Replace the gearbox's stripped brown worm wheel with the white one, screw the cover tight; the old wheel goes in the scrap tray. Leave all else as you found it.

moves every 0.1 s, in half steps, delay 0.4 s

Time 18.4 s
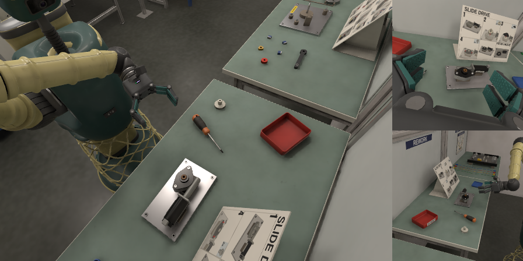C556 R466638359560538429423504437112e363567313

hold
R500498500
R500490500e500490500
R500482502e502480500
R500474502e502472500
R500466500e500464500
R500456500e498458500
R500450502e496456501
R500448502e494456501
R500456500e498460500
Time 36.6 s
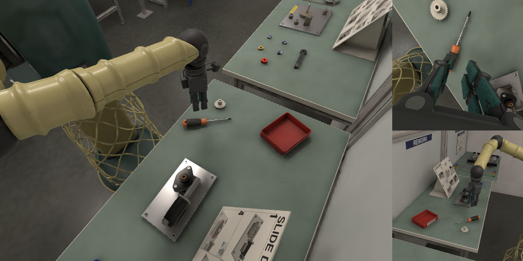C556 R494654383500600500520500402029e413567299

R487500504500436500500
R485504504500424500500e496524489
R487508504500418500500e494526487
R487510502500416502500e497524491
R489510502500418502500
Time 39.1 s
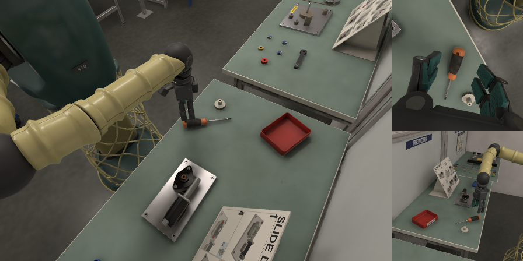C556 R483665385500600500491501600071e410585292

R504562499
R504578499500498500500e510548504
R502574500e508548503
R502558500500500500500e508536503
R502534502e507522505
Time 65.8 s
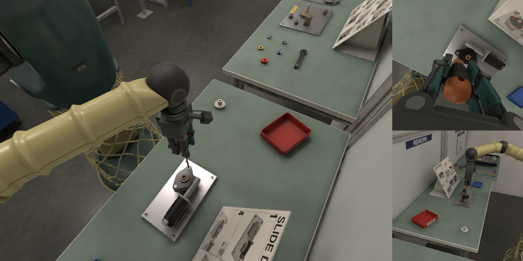C556 R483639330500600499485499401030e377583273

R500504500500402502500
R498504500500402502500e498514498
R498504500500400502500
R500504500502402502500
R500504500500400502500e504512501
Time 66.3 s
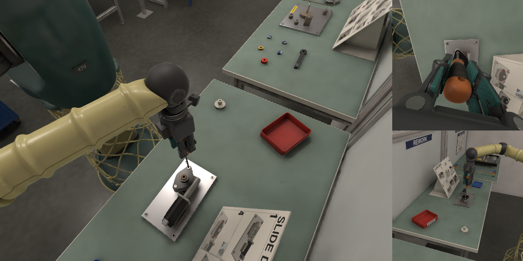C556 R483639329500600499571499430030e377586273

R500504500500400502500
R500504500500400502500
R500504498500400502500e504512501
R500504500500402502500
R500504500500402502500
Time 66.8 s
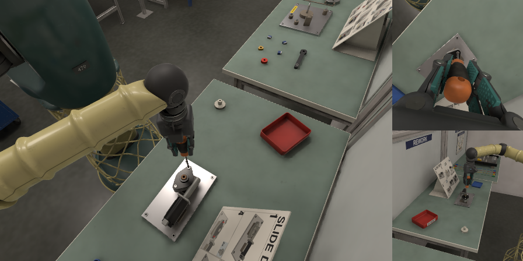C556 R483639329501600499599499517030e376588273

R500504500500400502500e504512501
R502504500500400502500
R502504500500400502500
R502504500500400502500e504512501
R500498500498430502500
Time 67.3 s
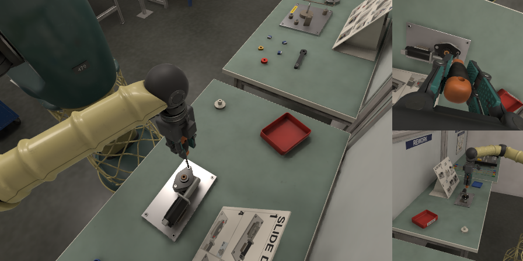C556 R483639329501600500544500590030e377591272

R500492500
R500488500500524500500
R498492500500570500500
R498498502500592500500e498494500
R500500502500598500500
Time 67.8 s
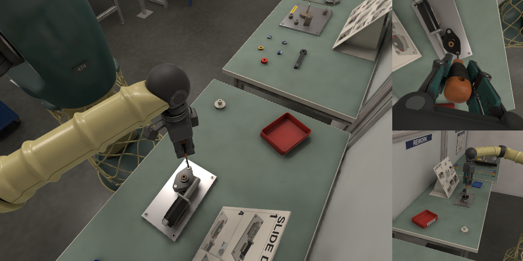C556 R483639329500600500468500595030e377592273

R500500500500596500500
R500498502500598500500e498494500
R500498502500598498500
R500498502500596500500e498494500
R500498502500598500500
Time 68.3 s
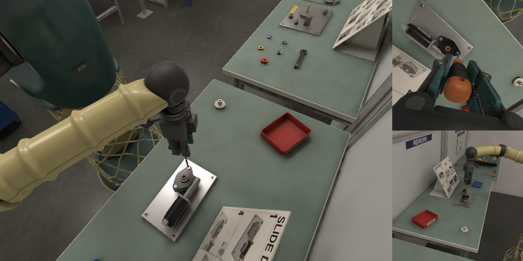C556 R483638329500600500539500592030e377589273

R500500502500598500500
R500498502500598500500e498494500
R500500502500598500500
R500500502500598500500
R502498502500598498500e498494500
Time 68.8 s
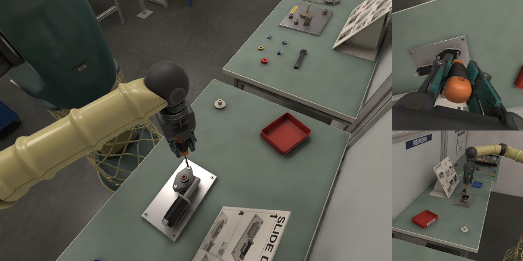C556 R483638329500600500597500523030e377586273

R502498502500600498500
R500500502500598500500
R500498500500598500500e502488502
R502500502500598500500
R502500500500598500500e502490502
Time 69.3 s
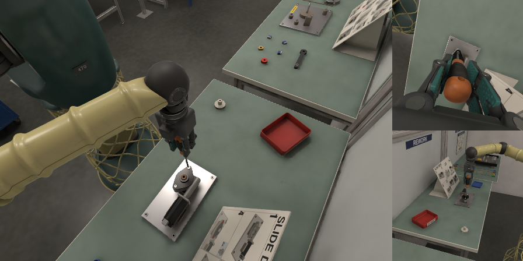C556 R483638330500600500575500434030e377584273

R502498500500598500500
R500498500500598500500e500488502
R500498500500598500500
R500500500500598500500e500488502
R502498500498598500500
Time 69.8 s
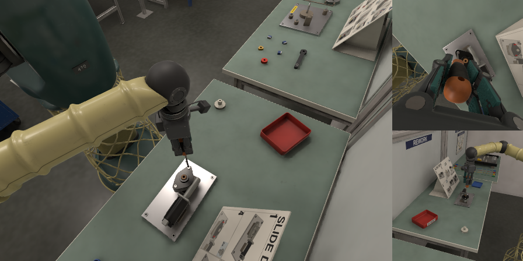C556 R483638330500600500490500400030e377581274

R502498500498598500500e500486502
R500498500500578498500
R500500500500540498500
R500500500500510500500
hold
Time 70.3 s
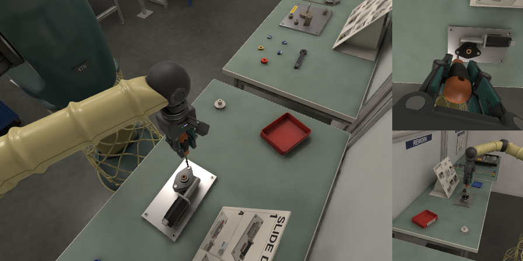C556 R483638329500600500414499450030e377577274

hold
hold
R498506500
R498512500500494500500
R500508502500458500500
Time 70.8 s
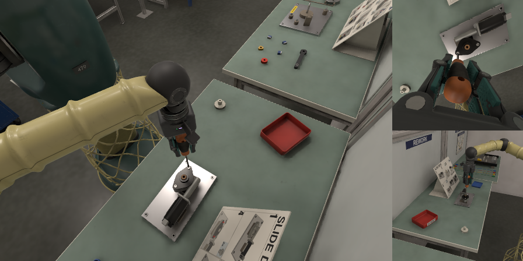C556 R483638329500600500403500475030e376576274

R500504502500418500500e502516498
R500504502500402502500
R500504502500400502500e502516498
R500504502502398502500
R498504502502402500500e500516498
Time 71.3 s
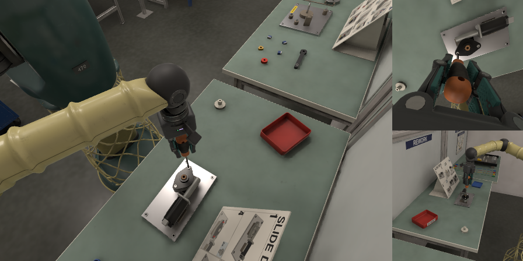C556 R483639329500600500411500453030e376578274

R498504502502400500500
R498504502500400502500e502518498
R500504502500400502500
R500504500502402502500
R498504500502402502500e500516498
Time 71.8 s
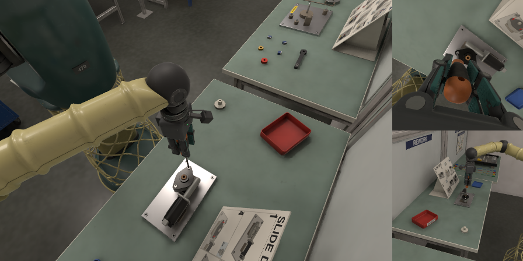C556 R483639330501600500486500401030e376581273

R498504500502400502500
R498504500500400502500
R498504500500402502500e500518498
R500504500500400502500
R500504498501400504500
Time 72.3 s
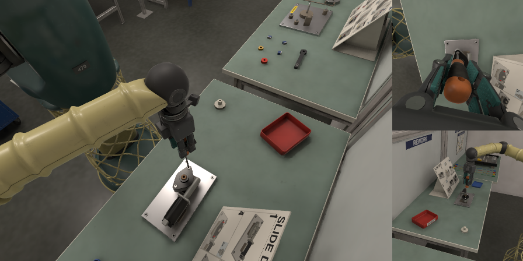C556 R483639330501600499573499431030e376585273

R500504500500402502500e504512501
R498504500500402502500
R500504500500400502500
R500504498500400502500e504512501
R500504500500400502500
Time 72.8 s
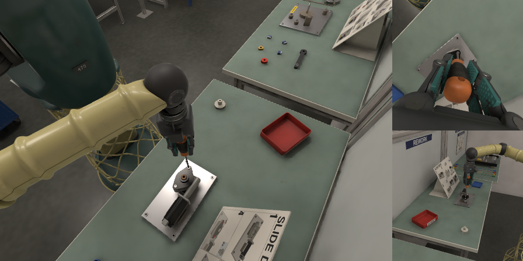C556 R483639329501600500598499519030e376588273

R500504500500402502500
R502504500498400502500e504510501
R502504500498402502500
R502504500500404502500
R500498500500436502500
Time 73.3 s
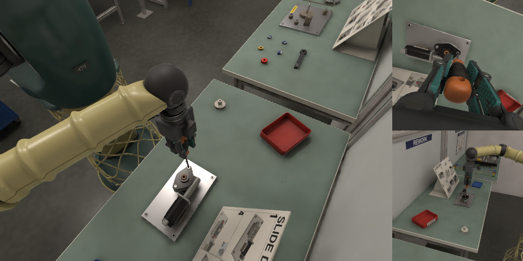C556 R483639329501600500542499591030e376589272

R500490500e502502500
R500488500500528500500e500498500
R498494502500574500500e498494500
R498498502500594500500
R500498500500600500500
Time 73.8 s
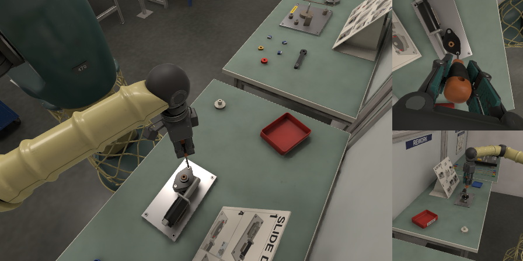C556 R483639329500600500469500595030e377591273

R500498500500598500500e498492500
R498500502500598500500
R498500502500600500500e498494500
R500498502500600500500
R499498504500598500500
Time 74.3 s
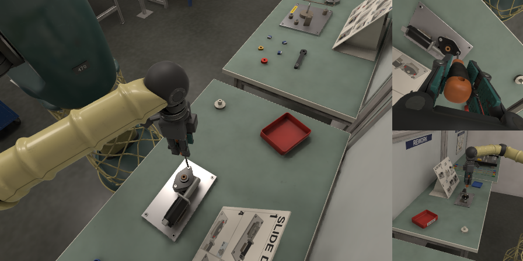C556 R483638329500600500542500591030e377588273

R500498502500598500500e498494500
R500500502500600498500
R502500502500600498500
R502498502500600500500e502488502
R502498502500598500500
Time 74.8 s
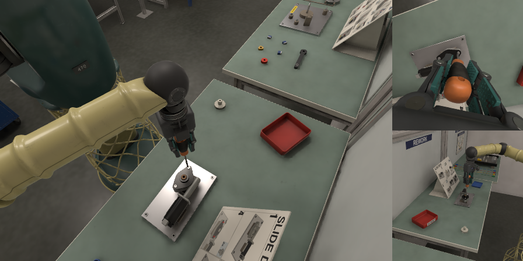C556 R482637329500600500598500518030e376586273

R500500502500600500500e502490502
R500498502500600500500
R500498500500594500500e502490502
R502498500500556500500
R502500502500518500500
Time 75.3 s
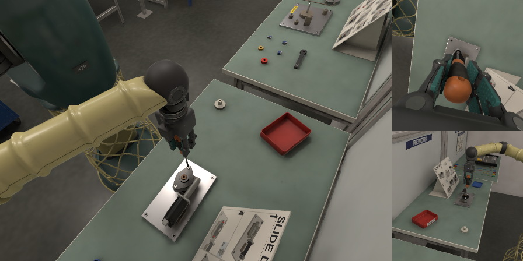C556 R483638330500600500571500430030e376583273

hold
hold
R500500500
R502500498
R502502498
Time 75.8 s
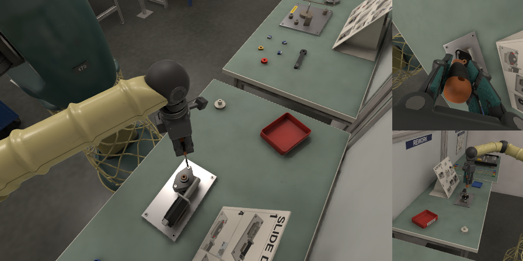C556 R483638330500600500524500403030e377581274

R502502500
R502506500
R500510500500494498500
R498508500500458498500
R498504500500420500500e498512498
R500504500498404502500
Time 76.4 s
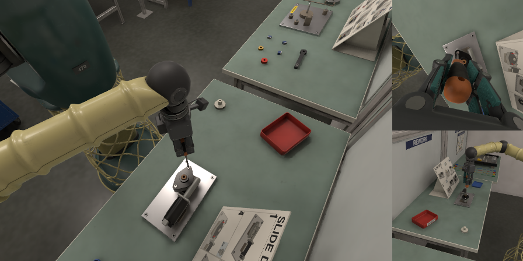C556 R483638329500600500525500403030e377582274

R500504500498400502500e500514498
R500504500500400500500
R498504500500400500500
R498504500498400500500e498514498
R500504500498400502500
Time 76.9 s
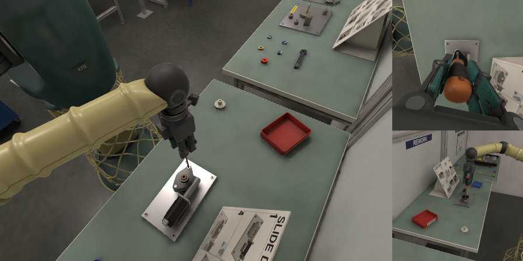C556 R483639329500600500575500434030e377584273

R500504498500400502500
R500504498500400502500e498514498
R500504500498400500500
R500504500498400500500
R500504498498400502500e504510501
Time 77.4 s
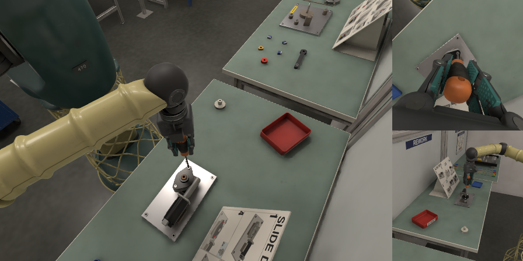C556 R483639329500600500597500523030e376586273

R502504498498414502500
R500500498500452500500
R500496500500490500500
R498486500498518500500
R496478497498542500500
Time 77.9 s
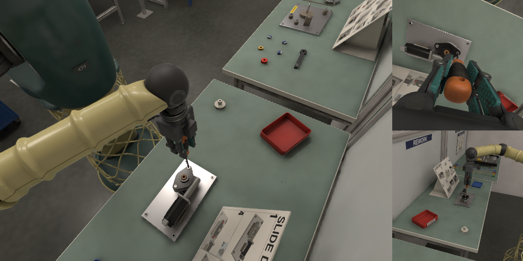C556 R483639329500600500540500592030e377589273

R495476493498570500500e492482499
R493480491500592500500e492486499
R492488488502602500500e490488498
R490492488500602500500e485490495
R488494486500602500500
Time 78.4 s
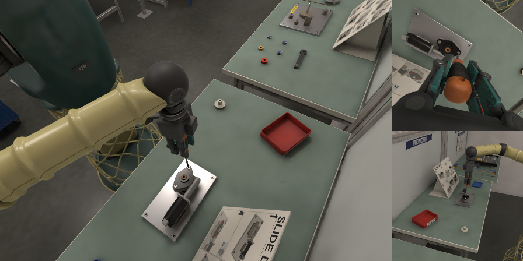C556 R483636328500600500549500587030e376586272

R488498486500602498500
R488500486500604500500
R489500484500604500500e483494495
R491498484500604498500
R489500484500604498500
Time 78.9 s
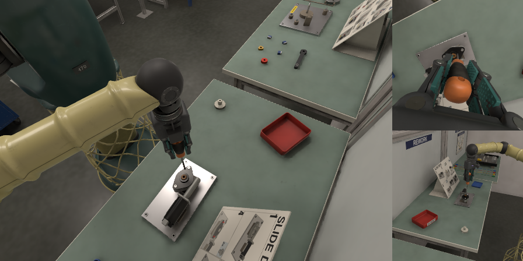C556 R480633325500600500600500508030e372582271

R487498483500604500500e484488497
R488498486502602500500e484490497
R490500486500602500500e482488497
R488500486500602500500e482488497
R490500488500602500500e484488497
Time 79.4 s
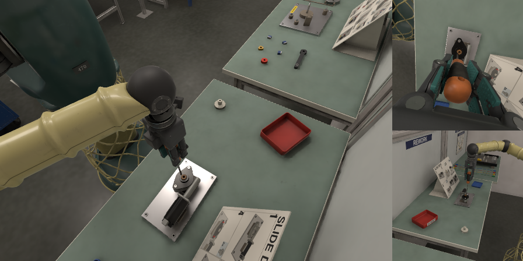C556 R477633320500600500561500420030e367579270

R493502493500602500500e492486501
R497506495500602500500e492486501
R497506495500602500500
R496506497500600500500e496488501
R496508497500598500500
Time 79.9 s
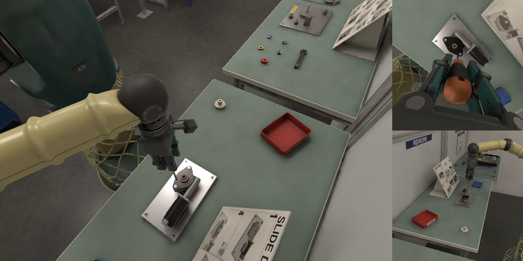C556 R474634316500600500467500406030e363576270

R498506498500600500500e498490502
R498506498500600500500
R498508498498600500500e500490502
R498506498498594500500e500492502
R498506500500568500500
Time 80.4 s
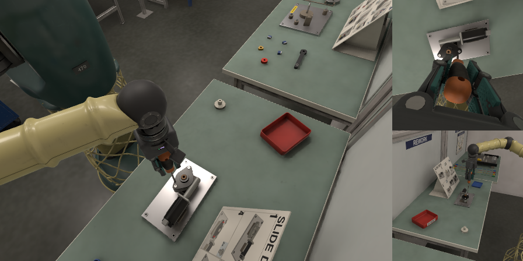C556 R473636315500600500404500474030e361573270

R500502500500542498500
R500498500500520498500
R500498502500506500500
hold
hold
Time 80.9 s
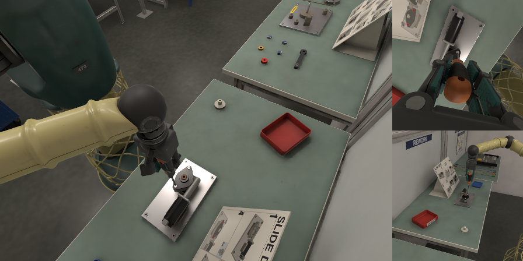C556 R472638314500600500414500551030e361570270

hold
R498502498500510500500
R497502493500522500500
R499502496500526500500
R500502500500524500500
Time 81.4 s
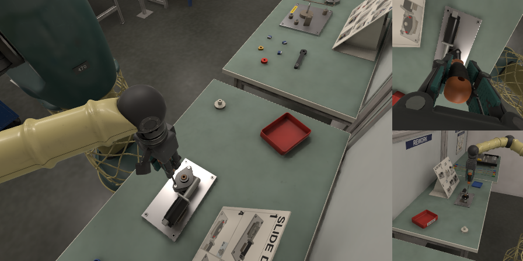C556 R472638314500600500417500556030e361570270

R502506502500514500500
R502510502500498500500e501514496
R500510500500458500500
R500508500500418500500
R500506500500402500500e501520496
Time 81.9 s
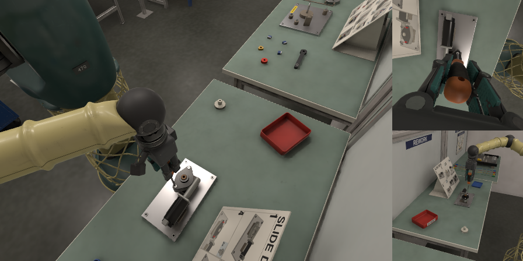C556 R472639313500600500429500571030e360569271

R502506502500402502500
R502506502500400502500
R500506502500398500500e499522496
R500506502500400500500
R500506502502400500500
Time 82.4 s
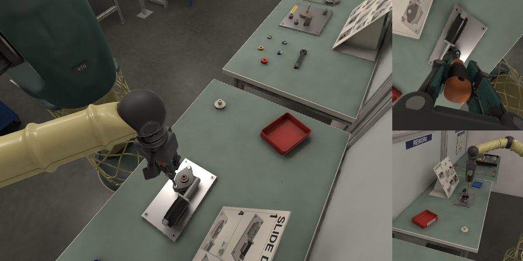C556 R472640314500600500402500518030e361573270

R500506502502400500500e499520496
R500506502500400500500
R500506502500400500500
R500506502500400502500e502516498
R500506502500398502500
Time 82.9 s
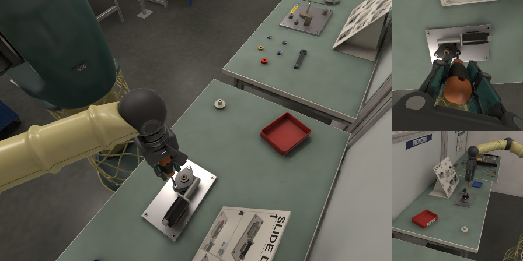C556 R472640314500600500429500430030e361577269

R498506500502400502500
R498506500502400500500e500516498
R498506502500398500500
R500506502500400502500e502516498
R500506500500400502500
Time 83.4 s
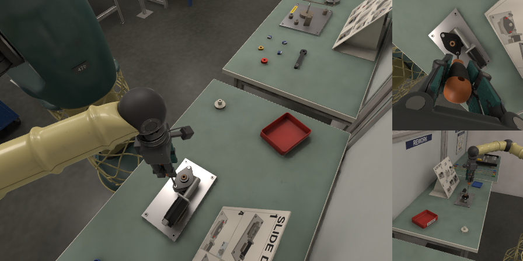C556 R472640314500600499517499401030e361580268

R500506500502400502500
R498506500502400502500e500516498
R500504500500398502500
R500504500500400502500
R500504500500402502500e500514498
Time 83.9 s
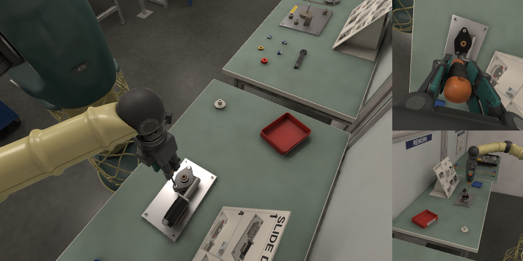C556 R472640314501600500590499457030e360583268

R500504500500400502500
R500504498500398502500
R500504498500398502500e500516498
R500504500500400502500
R502504500500400502500
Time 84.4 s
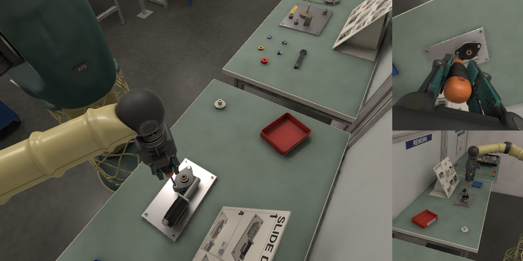C556 R472640314501600500587500549030e360586268

R502504500500398502500e504506501
R500502502498408502500
R500496502498446500500
R500490500500492500500
R500488500500544500500e500498500
